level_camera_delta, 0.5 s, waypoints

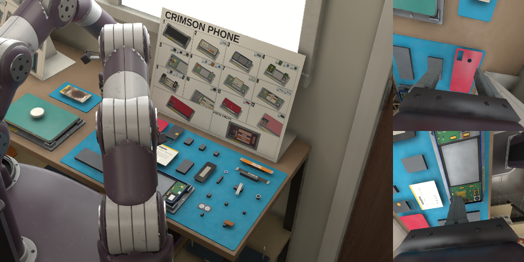R -140 1024 1012, -1 100 0, -53 0 -85, 0. L -202 999 1207, 0 100 0, 54 0 84, 78. Base. Camera 1066, 1 67 74, 100 -1 0

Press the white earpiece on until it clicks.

R501507500500500500500 L500500500 B500500500
